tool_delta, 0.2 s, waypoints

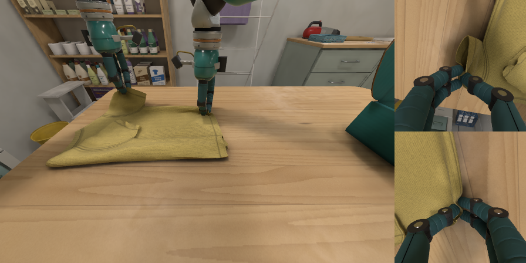R 20 191 329, -1 100 -3, 22 3 98, 0, tips 0 -8 146, 12 5 147, -12 5 147. L -214 146 373, 0 100 -2, 20 -2 -98, 0, tips 0 8 146, 12 -4 147, -12 -4 147. Base. Head 0 40. Camera 209, 0 64 77, 100 0 0

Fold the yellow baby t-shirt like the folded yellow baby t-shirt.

R499500496499500497500t500518491i500486493m500485493 L499506493500500502500t500489495i500511495m500508496 B500500500
